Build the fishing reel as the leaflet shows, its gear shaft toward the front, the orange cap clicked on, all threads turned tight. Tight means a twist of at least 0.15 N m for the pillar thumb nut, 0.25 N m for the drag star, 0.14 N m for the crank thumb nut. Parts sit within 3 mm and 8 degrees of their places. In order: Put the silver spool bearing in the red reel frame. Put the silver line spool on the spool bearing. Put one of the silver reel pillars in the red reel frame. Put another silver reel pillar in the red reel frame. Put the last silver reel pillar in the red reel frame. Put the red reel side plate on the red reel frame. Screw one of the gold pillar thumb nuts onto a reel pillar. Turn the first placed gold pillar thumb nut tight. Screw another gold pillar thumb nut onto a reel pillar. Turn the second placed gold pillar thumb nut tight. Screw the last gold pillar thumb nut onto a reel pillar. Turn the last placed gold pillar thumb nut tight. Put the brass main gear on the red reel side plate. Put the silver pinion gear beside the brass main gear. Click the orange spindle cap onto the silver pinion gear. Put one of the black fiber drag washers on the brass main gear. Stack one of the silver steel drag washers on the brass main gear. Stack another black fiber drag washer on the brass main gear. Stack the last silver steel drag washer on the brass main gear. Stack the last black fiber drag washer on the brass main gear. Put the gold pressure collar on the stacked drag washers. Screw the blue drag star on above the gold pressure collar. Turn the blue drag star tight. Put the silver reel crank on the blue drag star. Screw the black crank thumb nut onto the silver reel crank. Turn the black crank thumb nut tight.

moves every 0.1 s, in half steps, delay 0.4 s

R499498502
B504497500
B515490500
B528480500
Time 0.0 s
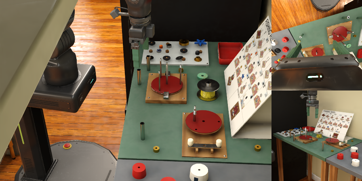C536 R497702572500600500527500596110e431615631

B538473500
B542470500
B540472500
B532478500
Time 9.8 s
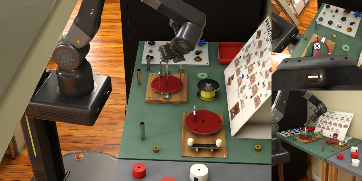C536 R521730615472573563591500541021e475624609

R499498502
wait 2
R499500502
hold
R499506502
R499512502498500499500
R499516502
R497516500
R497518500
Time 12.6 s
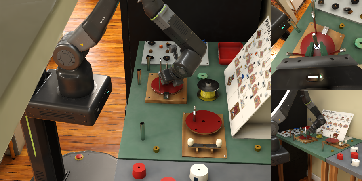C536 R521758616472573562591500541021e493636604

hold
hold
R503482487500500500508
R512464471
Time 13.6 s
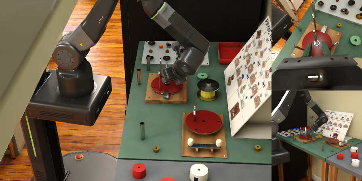C536 R524750609472573562591500541036e490633602

R601508501448468465500
R598510504457472467500
R581516502464476468500
R559518499468478469500
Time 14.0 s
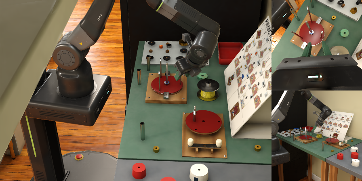C536 R540744602476589538584500554036e488631611

R530510499480486480500
R510502501492494491500
R500500500
hold
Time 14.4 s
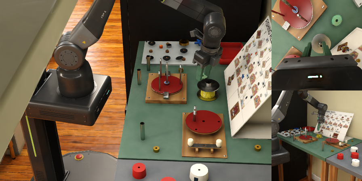C536 R559747603494600506572500569036e491632619

hold
hold
R497514500
R496528502
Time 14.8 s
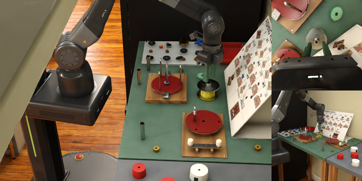C536 R561748603500600500569500573036e490632620

R497532500
R497526500
R497516500
R497504500
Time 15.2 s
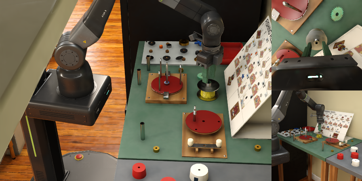C536 R561751603500600500569500573036e492633620

hold
hold
hold
R498498499500500500464
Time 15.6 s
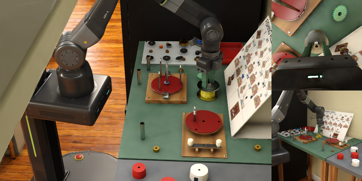C536 R561754603500600500569500573036e494634620

hold
hold
hold
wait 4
R499474502
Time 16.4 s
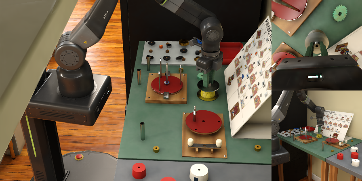C536 R561754603500600500569500573021e494634620

R497444500
R493414502
R487400502
R472396507500492500500
R457400513500484500500
R442408518500480500500
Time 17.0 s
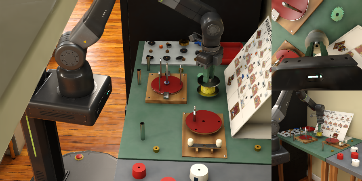C536 R560744603500600500569500573021e488630620

R429420520500478500500
R418436524500476500500
R408456526499474502500
R403486529500474503500
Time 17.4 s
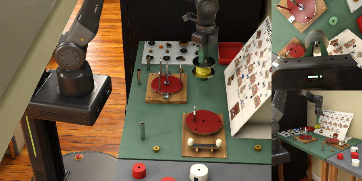C536 R552724605500600500562500579021e472621621

R403514529502476501500
R421528524500480500500
R446530516500484500500
R472518507
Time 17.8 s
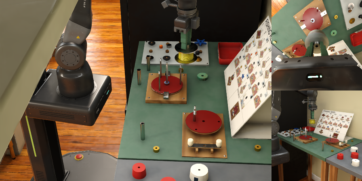C536 R534714611500600500546500589021e451615622

R490506502
hold
R500498500
hold
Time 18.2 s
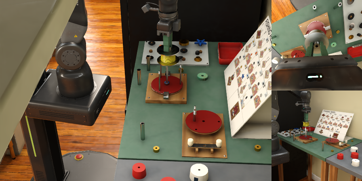C536 R521720614500600500536500593021e443614623

hold
hold
R501498498
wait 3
R497506500
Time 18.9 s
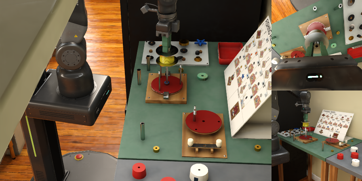C536 R521720614500600500536500593021e443614622

R496514502
R497518500
R498518499
R498524499
R497532500
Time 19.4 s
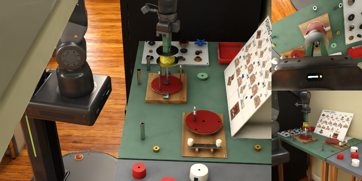C536 R521721614500600500536500593021e444614623

R499546502
R500558500
R498564499
R498562499
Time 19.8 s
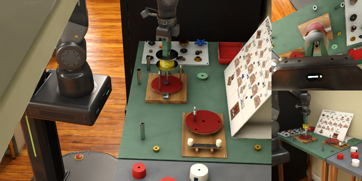C536 R521726614500600500536500593021e447614623

R497548500
R497532500
R497514500
hold
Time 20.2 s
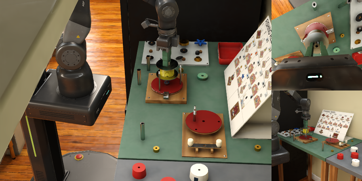C536 R521739614500600500536500593021e457616624

hold
R498500499500500500510
R500500500500500500506
hold
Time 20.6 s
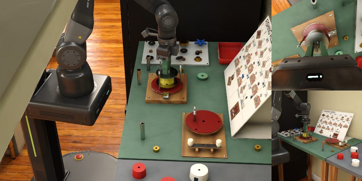C536 R521745614500600500536500593021e461617624

hold
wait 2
R497498500
hold
hold
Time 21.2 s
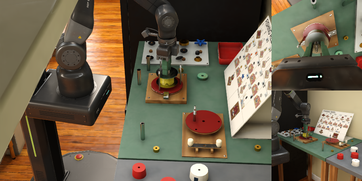C536 R521745614500600500536500593027e461618624

hold
R498474499
R496448505500498500500
R486430528500492500500
R475430553500484500500
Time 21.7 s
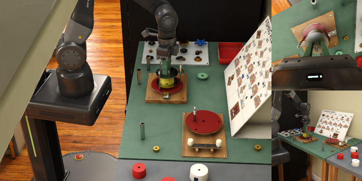C536 R521745614500600500536500593027e461617624

R467444574500478500500
R460464588500474500500
R458498591502474501500
R457530588502474501500
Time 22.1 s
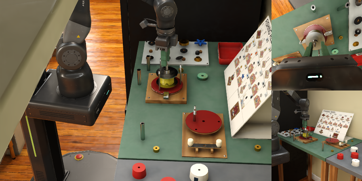C536 R519733620500600500530500595027e448614624

R463556582502476501500
R468568573500480500500
R475566555500482500500
R481552537502486501500
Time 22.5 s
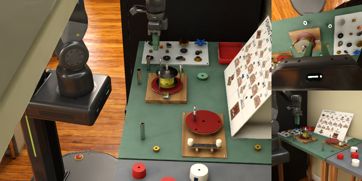C536 R510731638500600500512500599027e440613626

R490530518503492500500
hold
hold
hold
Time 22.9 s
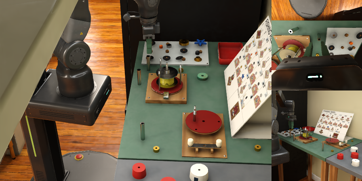C536 R504744651500600499499501600027e447615633

R498516499
R498530499
R498534499
R500526500
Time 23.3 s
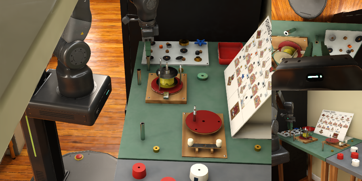C536 R504745651500600500497500600027e448615634

R498514499
R498504499
hold
hold
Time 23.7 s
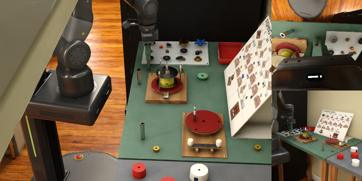C536 R504751651500600500498500600027e453617637

R498500499500500500472
hold
hold
hold
hold
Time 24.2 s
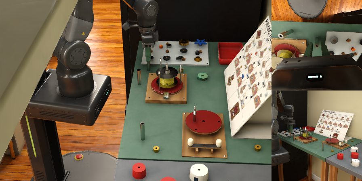C536 R504752651500600500498500600027e453617638

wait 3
R504474493
R508446485500504500500
R511422472500506500500
R515408462500506500500
R520400456500508500500
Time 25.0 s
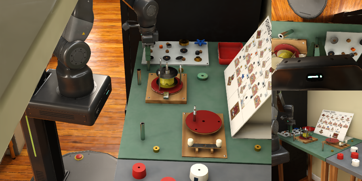C536 R504750651500600500497500600014e452616636

R522404450499508502500
R529420437499508502500
R534440428500510500500
R531472431498510499500
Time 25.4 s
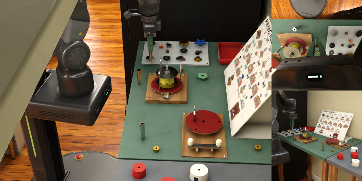C536 R507732644501600501503499600014e439613626

R526500443497506500500
R515510468
R506504490
hold
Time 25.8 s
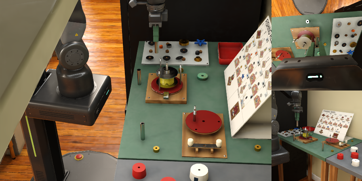C536 R514719630500600501509499600014e434613623

hold
R498508499
R498514499
R498518499
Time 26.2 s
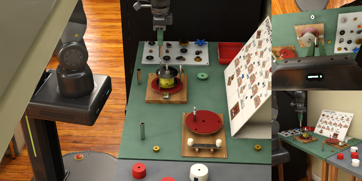C536 R516720626500600500510500599014e437613623

R500522500
R500534500
R500548500
R498556499
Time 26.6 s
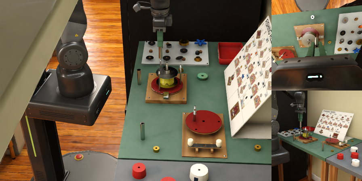C536 R516722626500600500510500599014e438613624

R498558499
R498558499
R500556500
R500542500
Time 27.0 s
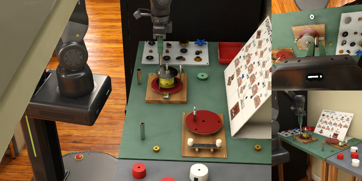C536 R516732626500600500510500599014e445614625

R497526500
R497512500
hold
hold
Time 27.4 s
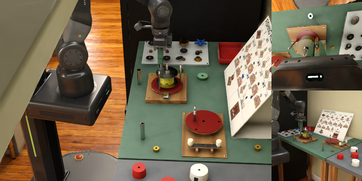C536 R516743626500600500510500599014e454616628

R500500500500500500510
R500500500500500500507
hold
hold
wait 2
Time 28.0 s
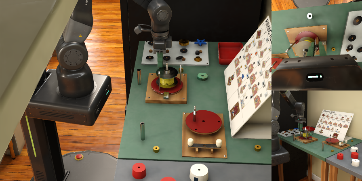C536 R516745626500600499510501599014e455616628

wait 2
R498474499500500500508
R498448496
R493430481500502500500
R487430460500506500500
R481458430500510500500
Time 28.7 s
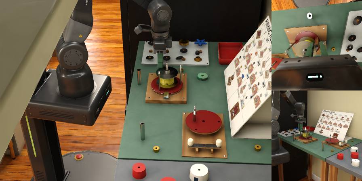C536 R516745626500600499510501599021e454616628

R477492408500512500500
R475512395500514500500
R475514395499514502500
R475514395499514502500
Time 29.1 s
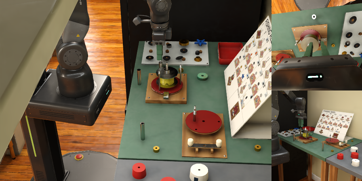C536 R514731621501600500513500599029e442613623

R475514395497514500500
R473512394498514499500
R472512396500514500500
R473514394499514502500
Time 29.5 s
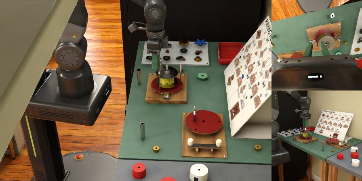C536 R509733599500600500523500597029e443614620

R475514395499514502500
R475512395497514500500
R473514397497514500500
R473518397499514502500
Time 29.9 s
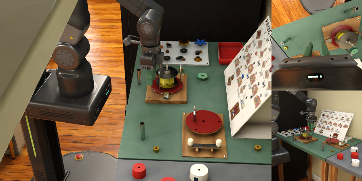C536 R504735577500600501533499595029e448615613

R477524402499512502500
R482534426497508500500
R489540455497506500500
R493528481
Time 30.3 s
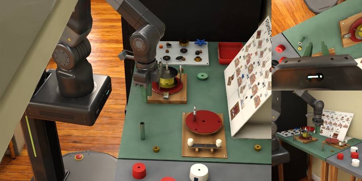C536 R499738555500600501542499591029e454617603

hold
hold
R500498503500500500500
hold
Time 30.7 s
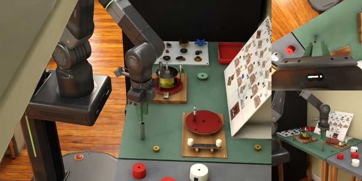C536 R496745541500600500547500588029e459621594

hold
hold
hold
hold
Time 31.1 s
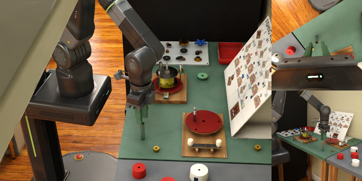C536 R496745540500600500547500588029e459621594

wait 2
R497514503
R497528503
R499532502
R499526502
R499514502
hold
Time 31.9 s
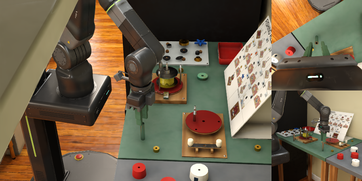C536 R496748541500600500547500588029e461621593

hold
R499498502500500500471
hold
hold
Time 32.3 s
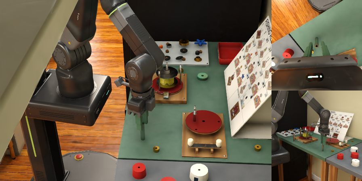C536 R496752541500600500547500588029e463623591

hold
hold
hold
hold
hold
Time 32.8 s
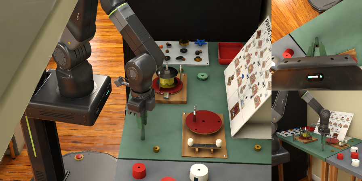C536 R496752541500600500547500588014e463623591

R500478506
R504454514
R510438538500494500500
R517434560500488500500
R521444579500486500500
R524456588500484500500
R526462592500482500500
R527464593501484498500
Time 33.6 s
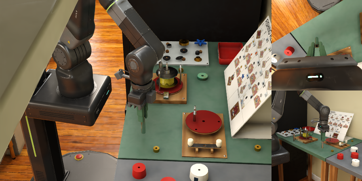C536 R497742546500600500545500589014e456618600

R527464593501484498500
R526464592503484500500
R527464593502482501500
R527464593502482501500
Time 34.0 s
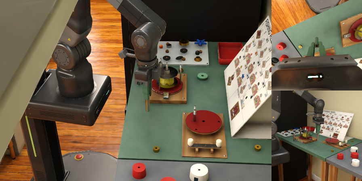C536 R502733564500600499534501594014e447615612

R527466593501484498500
R526468589501486498500
R522480572503488500500
R516492554503490500500
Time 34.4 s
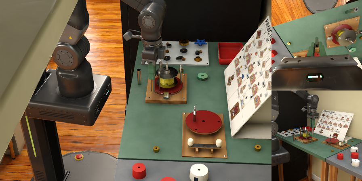C536 R508725584499600499522501598014e440613619

R510498530
R504498511500498500500
hold
hold
